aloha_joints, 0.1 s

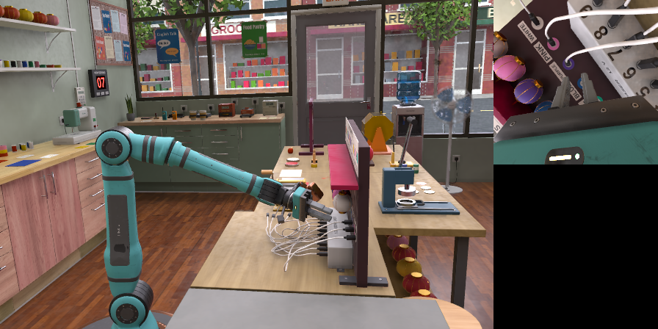R joints -15 -4 119 76 -33 -133, 775 67 138, 92 -30 -24, -10 42 -90, 22. Camera 837 -1277 611, -23 95 -22, 97 23 -4
[-0.257, -0.064, 2.073, 1.327, -0.571, -2.317, 0.20]

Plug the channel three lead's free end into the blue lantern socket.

[-0.258, -0.152, 2.141, 1.306, -0.356, -2.261, 0.20]
